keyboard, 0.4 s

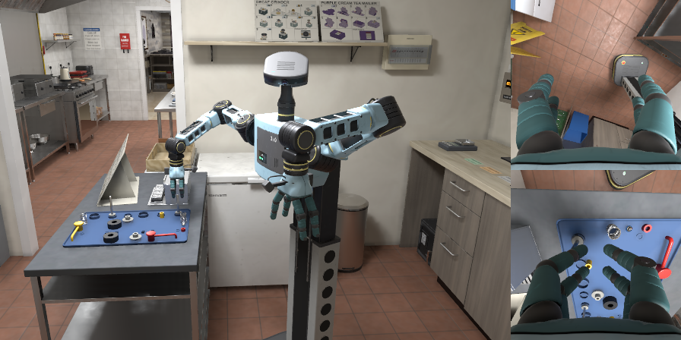R -341 690 1762, 0 100 1, 11 1 -99, 20, tips 19 -18 131, 19 18 131, -19 18 131, -19 -18 131. L 99 453 960, 0 100 0, -50 0 87, 112, tips 19 66 131, 19 -66 131, -19 -66 131, -19 66 131. Base. Camera 820, 0 31 95, 100 -1 0

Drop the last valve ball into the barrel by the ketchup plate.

R> d11 f39 s64 q26 x1
